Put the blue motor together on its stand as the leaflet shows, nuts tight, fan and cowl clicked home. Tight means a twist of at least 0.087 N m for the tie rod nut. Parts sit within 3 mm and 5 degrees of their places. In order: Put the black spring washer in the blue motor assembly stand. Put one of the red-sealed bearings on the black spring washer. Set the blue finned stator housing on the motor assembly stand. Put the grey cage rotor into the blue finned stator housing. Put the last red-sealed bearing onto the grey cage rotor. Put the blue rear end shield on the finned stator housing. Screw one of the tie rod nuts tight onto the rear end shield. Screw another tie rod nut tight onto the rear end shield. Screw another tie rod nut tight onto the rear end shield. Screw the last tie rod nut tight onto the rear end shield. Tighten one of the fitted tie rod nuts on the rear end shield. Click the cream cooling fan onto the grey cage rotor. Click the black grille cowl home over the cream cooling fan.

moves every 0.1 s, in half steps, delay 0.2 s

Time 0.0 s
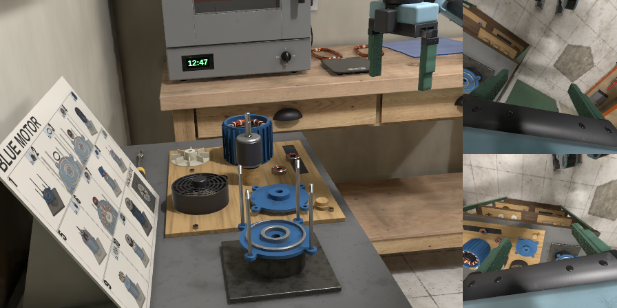C521 R570560478500600501543501410110e604527544 L581560386501600500543500410110e622530326

hold
B500498499
B502494497
B504488494
B505482491
B506476488
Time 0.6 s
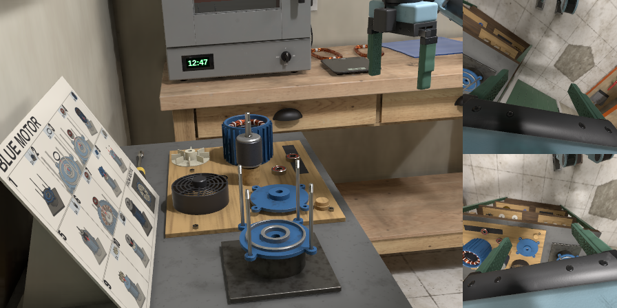C521 R569560481500600501542501409110e603527546 L579560389500600500542500409110e619530328

B507471485
B508468483
B509466483
B509465482
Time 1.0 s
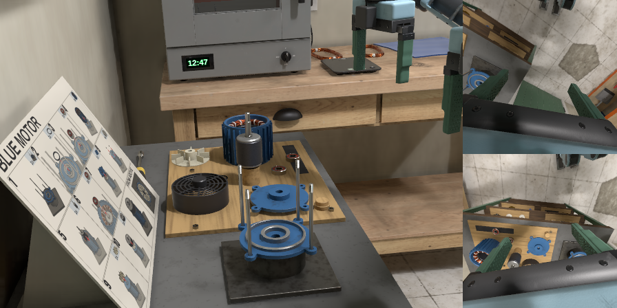C521 R563560495500600501538501408110e601527559 L570560403500600500538500408110e608530341

B509465482
B508466482
B508468483
B507471485
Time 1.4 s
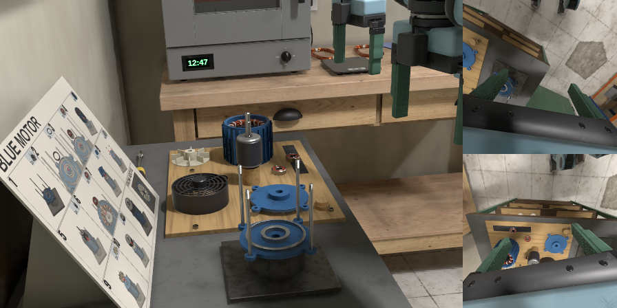C521 R557560514500600501533501406110e598527575 L559560422501600500533499406110e593530357

B507475488
B505480490
B504486492
B502492495
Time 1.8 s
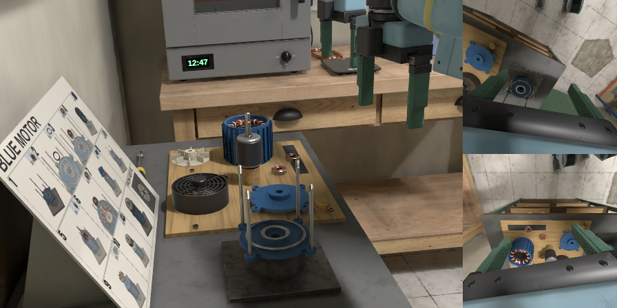C521 R553560528500600501529501404110e597527588 L551560436501600499529499404110e583530370

hold
hold
hold
hold
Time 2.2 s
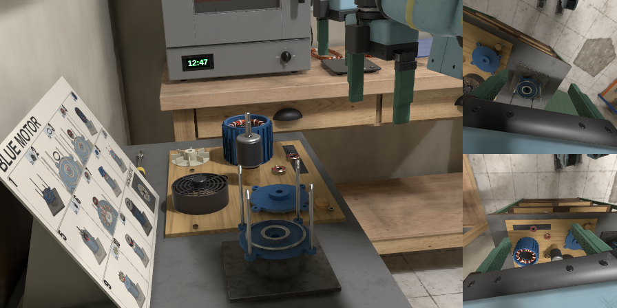C521 R553560530500600501528501404110e597527590 L550560438500600500529499404110e581530372

R500502498498502498500
R500502492494504499500
R501502485490504500500
R502500479485506499500e505504503
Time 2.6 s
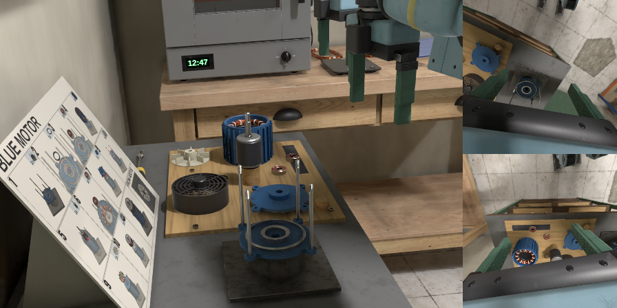C521 R553560529501600499527499404110e597527590 L550560438500600500529499404110e581530372

R501500475481508498500e507502503
R502500469479510496500e505508505
R501498465474512495500e503512505
R501494459470516494500e503514505
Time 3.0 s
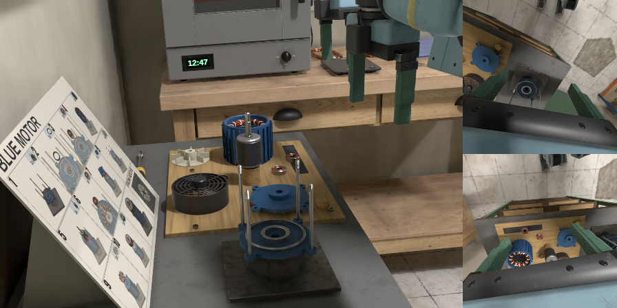C521 R554560524502599486521486403110e598528591 L550560438500600500529500404110e581530372

R501490455468518493500e504516507
R502486451465518491500e504518507
R499480447461520488500e504518507
R496472444456524485500e504520507
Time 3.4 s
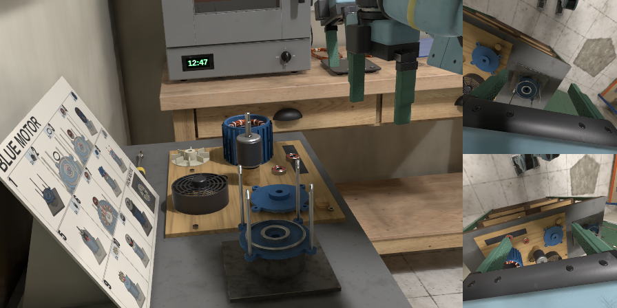C521 R554558514504593463508462408110e598531592 L550560438500600500529499404110e581530372

R494464444454526483500e504522507
R492456444453526479500e500526508
R490446445450528476500e499524506
R485438448447530472500e499526506
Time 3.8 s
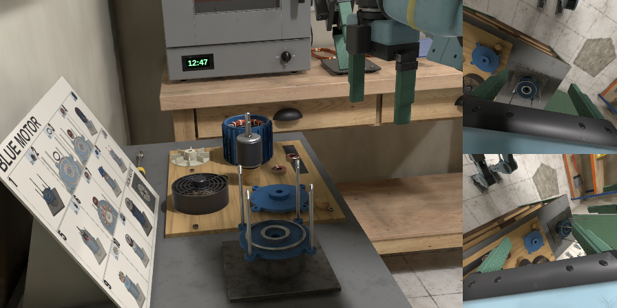C521 R553551502505574433484435426110e599535593 L550560438500600500529500404110e581530372

R478430454444530469500e497530507
R471424461443530463500e495528505
R465418471442532457500e495530505
R457414481439530454500e495530505
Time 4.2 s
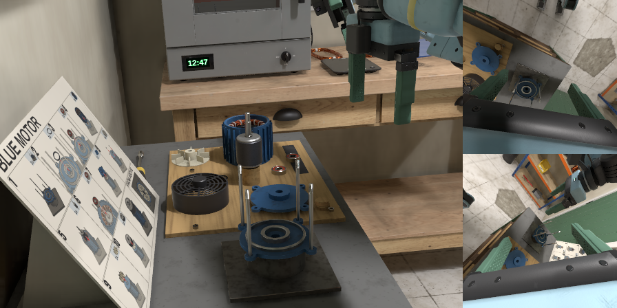C521 R549536492501541409453420464110e598541594 L550560438500600500529499404110e581530372

R449414492439530452500e492526502
R441420502439528445500e490528502
R433424514439526441500e488526501
R425434524438526438500e485524499
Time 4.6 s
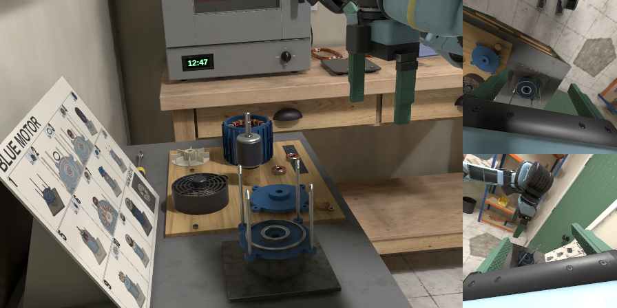C521 R539518490486500401421439511110e596547595 L550560438500600500529500404110e581530372

R419444532440524437500e483522495
R414456537440524437500e481520496
R411472543442524437500e481518496
R412484547446524438500e480516494
